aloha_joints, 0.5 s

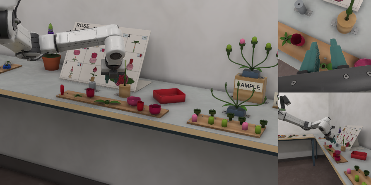R joints -13 65 82 98 -23 -103 91, 850 -251 865, 64 19 -74, 28 -96 0, 26. Torso joints 384. Camera -987 -633 1424, 94 13 -31, 15 -99 3
[-0.223, 1.132, 1.437, 1.705, -0.399, -1.791, 1.594, 0.27, 0.384]

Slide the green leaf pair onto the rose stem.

[-0.090, 1.103, 1.372, 1.559, -0.384, -2.009, 1.320, 0.27, 0.385]
